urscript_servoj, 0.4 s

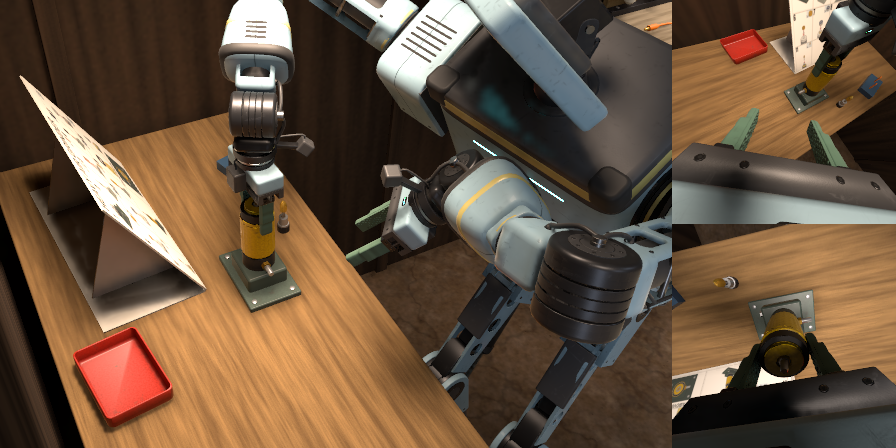R joints -9 124 22 127 -77 60 59, 394 -333 154, 1 0 -100, 15 99 0, 59. L joints 136 5 -102 131 50 -63 -88, 344 -124 227, 45 -55 -70, -78 -63 -1, 68. Torso joints 412. Base. Camera 956 511 1078, -48 -55 -68, -77 63 4
servoj([-0.1493, 2.1689, 0.3773, 2.2169, -1.3420, 1.0388, 1.0231]) # right
rq_move(119) # right
servoj([2.3778, 0.0891, -1.7721, 2.2810, 0.8766, -1.0982, -1.5426]) # left
rq_move(97) # left
set_torso([0.412])
set_base([0.000, 0.000, 0.0000])

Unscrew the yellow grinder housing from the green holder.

servoj([-0.1885, 2.1258, 0.4380, 2.2149, -1.3714, 1.1002, 0.0615]) # right
rq_move(141) # right
servoj([2.3777, 0.0867, -1.7721, 2.2796, 0.8774, -1.0990, -1.5421]) # left
set_base([0.000, 0.000, -0.0001])
